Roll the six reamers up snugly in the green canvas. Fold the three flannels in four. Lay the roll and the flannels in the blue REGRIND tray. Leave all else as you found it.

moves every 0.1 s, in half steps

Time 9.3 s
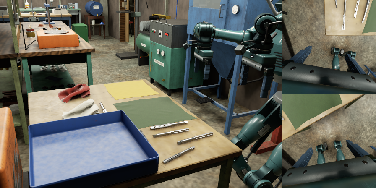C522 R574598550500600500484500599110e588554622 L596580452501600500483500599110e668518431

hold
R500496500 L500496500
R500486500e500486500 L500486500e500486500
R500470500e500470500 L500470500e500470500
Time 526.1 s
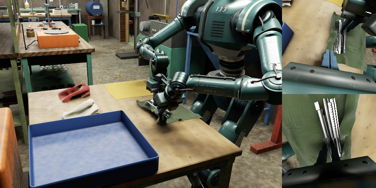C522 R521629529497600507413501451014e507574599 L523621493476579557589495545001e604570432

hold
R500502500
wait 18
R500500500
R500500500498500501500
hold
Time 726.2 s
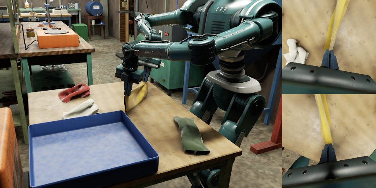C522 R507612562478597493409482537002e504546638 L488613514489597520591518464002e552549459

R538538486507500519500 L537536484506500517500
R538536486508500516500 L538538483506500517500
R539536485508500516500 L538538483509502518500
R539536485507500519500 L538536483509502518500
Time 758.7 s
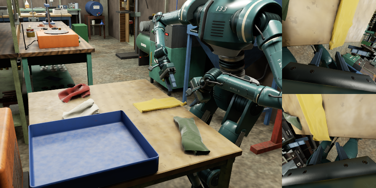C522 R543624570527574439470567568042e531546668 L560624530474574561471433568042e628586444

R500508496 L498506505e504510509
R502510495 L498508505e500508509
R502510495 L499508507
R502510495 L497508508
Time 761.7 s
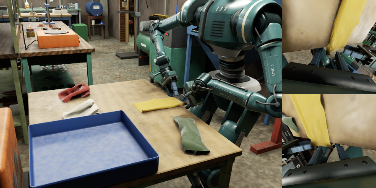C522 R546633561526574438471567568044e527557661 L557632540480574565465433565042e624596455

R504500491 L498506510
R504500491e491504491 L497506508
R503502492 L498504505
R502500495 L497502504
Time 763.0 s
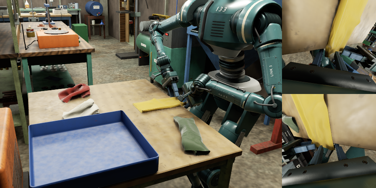C522 R546633559526574438471567568038e526559660 L556633542480574565465433565033e623597457

R500500500500500500497
L500500500500500500497
R500500500500500500497
L500500500500500500497
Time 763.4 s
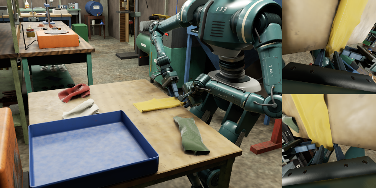C522 R546633559526574438471567568032e526559660 L556633542480574565465433565030e623597457

R500500500500500500497
L500500500500500500497
R500500500500500500497
L500500500500500500497
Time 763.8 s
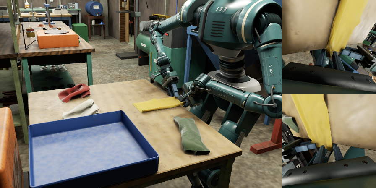C522 R546633559526574438471567568026e526559659 L556633542480574565465433565021e623597457

R500500500500500500497
L500500500500500500497
R500500500500500500497
L500500500500500500497
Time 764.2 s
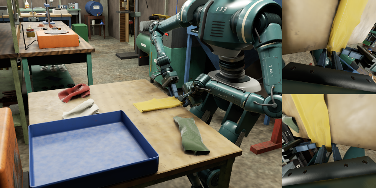C522 R546633559526574438471567568020e526559659 L556633542480574565465433565015e623597457

R500500500500500500497
L500500500500500500497
R500500500500500500497
L500500500500500500497
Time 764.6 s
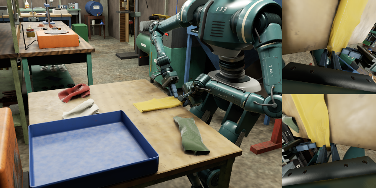C522 R546633559526574438471567568015e526559659 L556633542480574565465433565009e623597457

R500500500500500500497
L500500500500500500497
R500500500500500500497
L502502499499500498500
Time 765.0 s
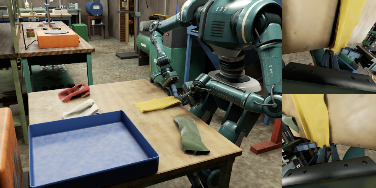C522 R546633559526574438471567568013e526559659 L556633542480573565465433565005e623597457

R501502502500500500497
hold
L499504498
hold
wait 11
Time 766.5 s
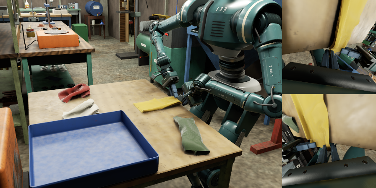C522 R547633559526574438471567568013e526559660 L556633542480573565465433565004e622597457

R500500500500500500529
hold
hold
hold
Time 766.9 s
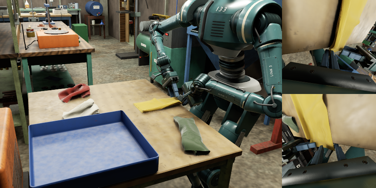C522 R547633559526574438471567568035e526559660 L556633542480573565465433565004e622597457

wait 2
R499500498
hold
R499502498
R501502497
R501502497502500499500
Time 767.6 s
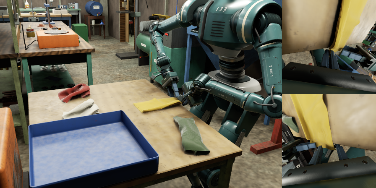C522 R547633559526574438471567568042e526559659 L556633542480573565465433565005e622597457

R501502497
hold
R500502500
R500502500
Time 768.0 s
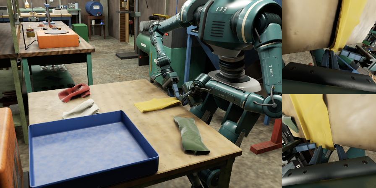C522 R547633558526575439471567569042e526560659 L556633542480573565465433565005e622597457

hold
hold
R500500500500500500497
hold
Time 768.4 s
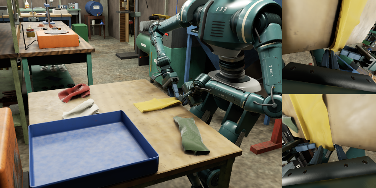C522 R547634558526574439471567569039e526560659 L556633542480573565465433565005e622597457

R500500500500500500497
hold
R500500500500500500497
hold
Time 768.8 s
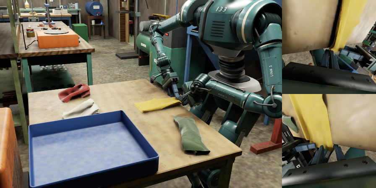C522 R547634558526574439471567569033e526560659 L556633542480573565465433565005e622597457

R500500500500500500497
hold
R500500500500500500497
hold
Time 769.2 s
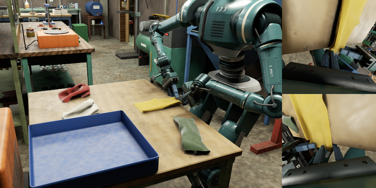C522 R547634558526574439471567569027e526560659 L556633542480573565465433565005e622597457

R500500500500500500497
hold
R500500500500500500497
hold
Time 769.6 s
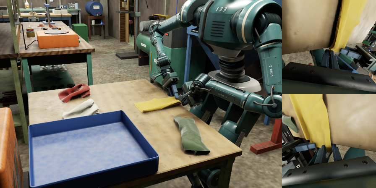C522 R547634558526574439471567569021e526560659 L556633542480573565465433565005e622597457

R500500500500500500497
hold
R500500500500500500497
hold
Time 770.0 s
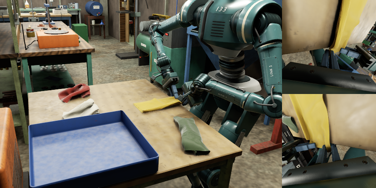C522 R547634558526574439471567569014e526560659 L556633542480573565465433565005e622597457

R500500500500500500497
hold
R498500501500500500497
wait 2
R499498503
hold
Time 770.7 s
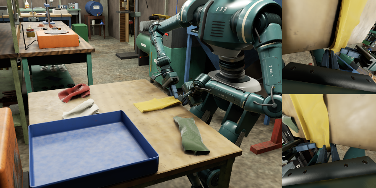C522 R547633559526574439471567569013e526560659 L556633542480573565465433565004e622597457

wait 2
R499498503
hold
R499498503
R499498503
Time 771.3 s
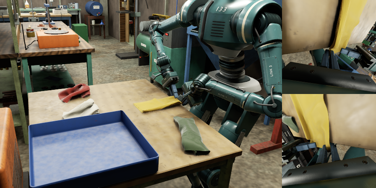C522 R547633559526574439471567568013e526559659 L556633542480573565465433565004e622597457

hold
R499498503
hold
R497498504
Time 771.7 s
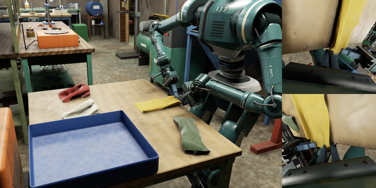C522 R547632559527574438471567568013e526559660 L556633542480573565465433565004e622597457

hold
hold
R498500505
hold
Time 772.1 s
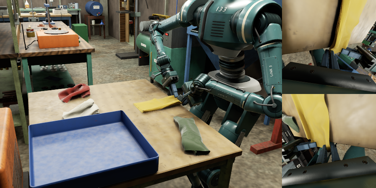C522 R547632559527574438471567568014e526559660 L556633542480573565465432565004e622597457

R498498505
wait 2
R498500505
hold
R498498505
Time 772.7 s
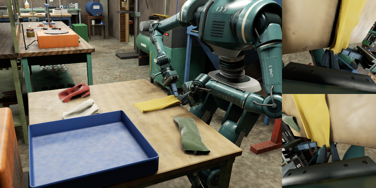C522 R547632559527574438471567568014e526558660 L556633542480573566465432565004e622597457

hold
R496500504
hold
R498500505501500502500
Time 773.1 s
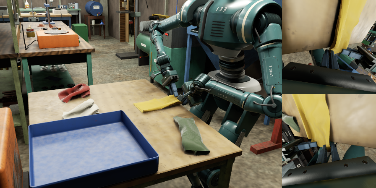C522 R547631560527574438471567568014e526558660 L556633543480573566465432565004e622597457

R498500505
hold
hold
R500500500500500500500
hold
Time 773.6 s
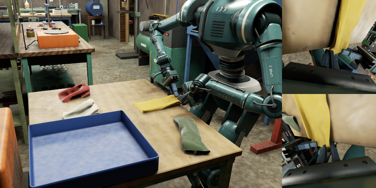C522 R547631559526574438471568568013e526558660 L556633542480573565465432565004e622597457

hold
L502504495
R500500500500500500500
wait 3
R498500501500500500520
R497500504
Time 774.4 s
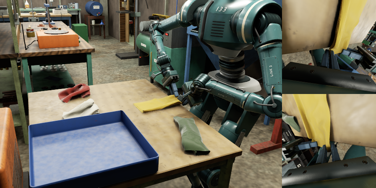C522 R547631559526573438471568568015e526558660 L556633542480573565465432565004e622597457

R496502506
R498502505500504500500
R498502501497510499500
R499502498495512498500
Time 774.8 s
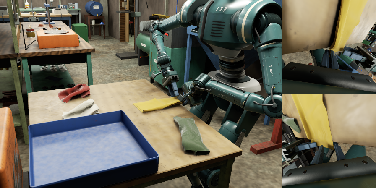C522 R546632560524573436475569568033e527557661 L556633542480573565465433565004e623597457

R499502498492514497500
R500504500492516497500
R500504500492516497500
R499502498489512496500
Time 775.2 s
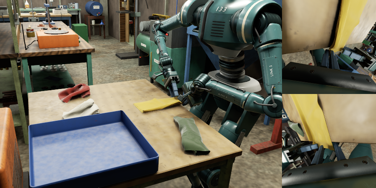C522 R546632560518568429483573566033e530558663 L556633542480573565465433565004e623597457

R501500497487510497500
R503500496483508497500
R503500496479504495500
R500502496478502496500
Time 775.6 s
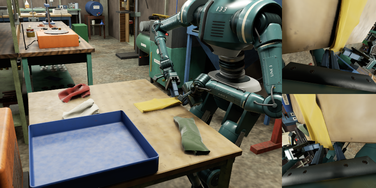C522 R547632559517557420489582556033e530557663 L556633542480573565465433565004e622597457

R497502495476504496500e458488474
R501502497478504496500
R504500498479502495500
R504500498485500496500
